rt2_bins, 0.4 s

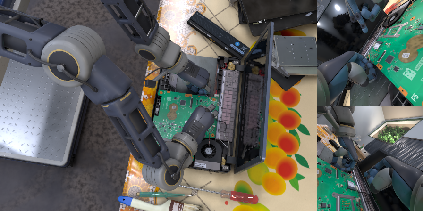R 846 -177 77, 32 59 -74, 35 65 67, 0, tips 17 37 67, 15 40 105, 5 36 62, -8 34 56. L 822 -96 4, 22 -5 -98, -95 23 -22, 0, tips 15 -32 90, 16 -46 92, 5 -36 63, -9 -34 56. Camera 790 -483 936, -8 33 -94, 99 16 -2

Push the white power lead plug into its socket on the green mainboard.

0 128 128 128 128 128 128 255 128 128 128 128 128 128 128 128 128 128 128 128 133 128 126 128 128 128 254 128 128 128 128 128 128 128 128 128 128 128 128
